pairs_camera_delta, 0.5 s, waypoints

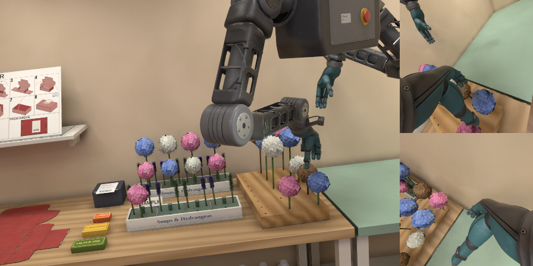R 515 -137 1647, -10 94 -32, -15 31 94, 96, tips 15 -12 123, 21 106 124, 4 106 125, -13 107 122. L 372 91 1329, 11 97 22, -52 24 -82, 84, tips 15 3 125, 24 -96 125, 7 -96 126, -10 -40 66. Base. Camera 617, -11 -97 -21

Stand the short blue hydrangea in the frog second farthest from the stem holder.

R: position x=-1 y=+1 z=+0 rotation rx=+0.5 ry=-0.2 rz=+0.1 | L: position x=+19 y=+8 z=+0 rotation rx=-0.2 ry=+3.9 rz=+0.5 thumb thumb_x=+0 thumb_y=+0 thumb_z=+0 index index_x=+0 index_y=+0 index_z=+1 middle middle_x=+0 middle_y=+1 middle_z=+0 ring ring_x=+0 ring_y=+0 ring_z=+0 | base forward=+0 left=+0 turn_left=+0.0
